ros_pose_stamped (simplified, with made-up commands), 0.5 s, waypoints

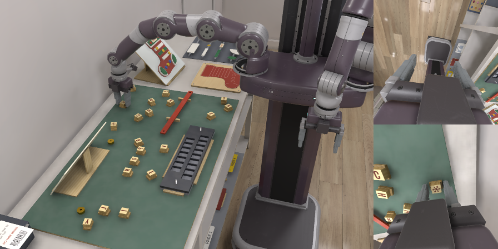R 76 -732 33, 0 -1 -100, -14 -99 1, 39. L 341 80 189, 0 0 -100, 0 -100 0, 94. Base. Camera 1367 -1 991, -76 -26 -60, -31 95 -2
right_pose: {position: {x: 0.0758, y: -0.7324, z: 0.0325}, orientation: {x: 0.997, y: -0.071, z: -0.001, w: 0.003}}
right_gripper: {position: 0.0391}
left_pose: {position: {x: 0.3406, y: 0.0799, z: 0.1885}, orientation: {x: -1.000, y: 0.000, z: 0.000, w: 0.000}}
left_gripper: {position: 0.0940}
base: {forward: 0.0000, left: 0.0000, turn_left: 0.000}

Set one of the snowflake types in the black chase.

right_pose: {position: {x: 0.0760, y: -0.7331, z: 0.0338}, orientation: {x: 0.997, y: -0.076, z: 0.000, w: 0.004}}
right_gripper: {position: 0.0201}
left_pose: {position: {x: 0.3414, y: 0.0804, z: 0.1882}, orientation: {x: -1.000, y: 0.000, z: 0.000, w: -0.001}}
base: {forward: 0.0000, left: -0.0003, turn_left: 0.001}
